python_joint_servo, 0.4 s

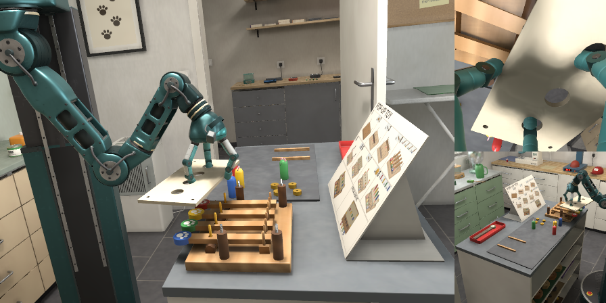R joints -84 22 121 -16 -105 -165, 154 406 146, 0 0 -100, -51 -86 0, 89, tips 0 -42 152, 51 29 152, -50 29 152. Torso joints 679. Base. Camera 1062 319 466, -95 14 -28, 17 98 -10
arm.servo_j([-1.467, 0.388, 2.104, -0.280, -1.832, -2.879])
arm.gripper.move(0.089)
arm.move_thumb(0.000, -0.042, 0.152)
arm.move_index(0.051, 0.029, 0.152)
arm.move_middle(-0.050, 0.029, 0.152)
torso.move(0.679)
base.move(0.000, 0.000, 0.000)

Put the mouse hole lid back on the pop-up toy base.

arm.servo_j([-1.472, 0.390, 2.104, -0.286, -1.837, -2.878])
arm.gripper.move(0.074)
arm.move_thumb(0.000, -0.029, 0.149)
arm.move_index(0.037, 0.011, 0.150)
arm.move_middle(-0.035, 0.011, 0.150)
base.move(0.065, 0.004, 0.127)
